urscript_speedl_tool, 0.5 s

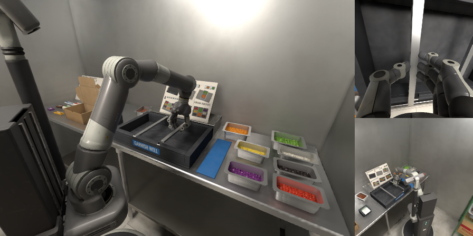R 11 452 882, -15 99 7, -86 -16 48, 15, tips 0 -20 175, 30 19 178, 0 18 178, -30 18 178. Base. Camera 572, 0 40 92, 100 -1 0

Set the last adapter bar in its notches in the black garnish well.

speedl(in_tool([-0.001, 0.032, 0.031, 0.27, -0.02, 0.00]), a=5)
rq_move(254)
set_thumb([0.000, 0.000, 0.000])
set_index([0.000, 0.000, 0.000])
set_middle([0.000, 0.000, 0.000])
set_ring([0.000, 0.000, 0.000])
set_base([0.000, 0.000, 0.000])
